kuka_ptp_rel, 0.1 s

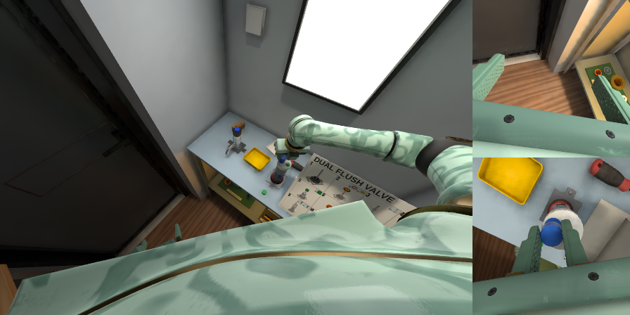R joints 42 56 -70 112 74 -89 -88, 392 -282 198, 20 -3 -98, -17 -98 0, 26. L joints -43 19 -24 113 -50 -49 -83, 211 242 102, 76 20 -61, 25 -97 0, 110. Torso joints 575. Base. Camera 83 -15 749, 53 -11 -84, -21 -98 0

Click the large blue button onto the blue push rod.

R: PTP_REL {A1 -0.39, A2 -0.34, A3 -0.14, A4 -0.71, A5 -0.71, A6 0.71, A7 -0.40}
R: GRIP(16.7)
